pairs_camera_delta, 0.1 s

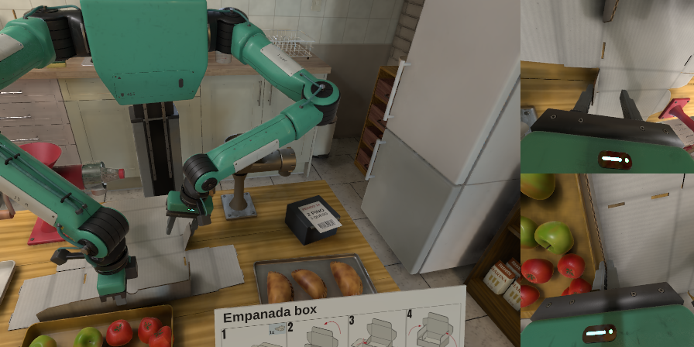R -308 275 741, -8 80 59, -27 -59 76, 2. L -216 153 907, -37 74 56, -90 -14 -41, 50. Base. Camera 717, 7 -82 -57

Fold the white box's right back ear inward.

R: position x=-1 y=+5 z=+6 rotation rx=+0.2 ry=-0.2 rz=+0.4 grip=-2 | L: position x=-25 y=+7 z=-6 rotation rx=-4.1 ry=+2.9 rz=-7.2 grip=-1 | base forward=+0 left=+0 turn_left=+0.0
